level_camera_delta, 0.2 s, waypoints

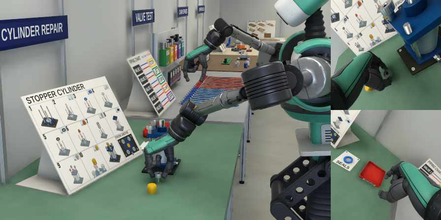R 113 294 1867, 0 100 0, -98 0 21, 23, tips 15 20 124, 15 73 125, 6 44 75, -10 40 66, -22 39 60. L -20 500 1367, 0 100 0, 98 0 -21, 10, tips 15 -29 124, 15 -65 125, 7 -44 66, -10 -42 59, -21 -40 53. Base. Camera 525, 0 22 98, 100 0 0

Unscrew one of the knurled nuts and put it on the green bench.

R500500500500500500499t500500500i500499500m501500500r500500500l500500500 L500500500500500500490t500497500i501503500m500500500r500500500l500500500 B500500500
